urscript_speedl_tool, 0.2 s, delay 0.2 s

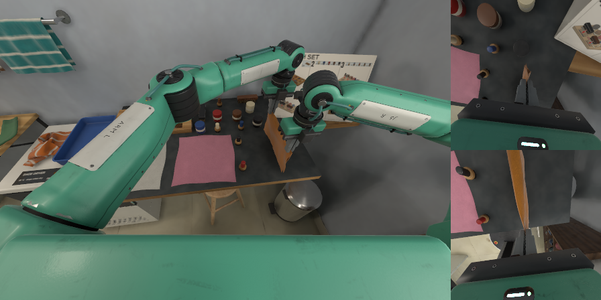R 216 398 317, 0 100 0, 99 0 15, 2. L 194 399 521, -1 100 0, 99 1 15, 2. Base. Head 0 52. Camera 1388, 0 79 61, 100 0 0

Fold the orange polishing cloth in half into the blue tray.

speedl(in_tool([-0.005, 0.000, -0.084, 0.00, 0.00, 0.00]), a=5) # right
rq_move(255) # right
speedl(in_tool([0.004, 0.001, -0.084, 0.00, 0.00, 0.00]), a=5) # left
rq_move(255) # left
set_base([0.000, 0.000, 0.00])
set_head([0.00, 0.00])
